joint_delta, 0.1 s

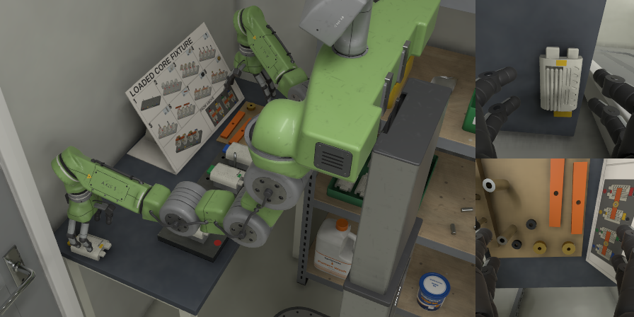R joints 30 -13 80 45 120 148 90, 453 -411 141, 0 0 -100, 100 1 0, 126, tips 18 -74 147, 18 74 147, -18 74 146, -18 -74 147. L joints 3 20 41 40 45 -126 -43, 605 225 62, -2 -1 -100, -9 100 -1, 80, tips 18 48 146, 18 -48 146, -18 -48 147, -18 48 146. Torso joints 786. Base. Camera -235 961 1355, 34 -63 -70, -89 -46 -2

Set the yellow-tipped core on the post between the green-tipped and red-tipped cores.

R501498502500499501498500t500500500i500500500m500500500r500501500 L508542440488458565454501t500500500i500499500m500500500r500501500 B500500500
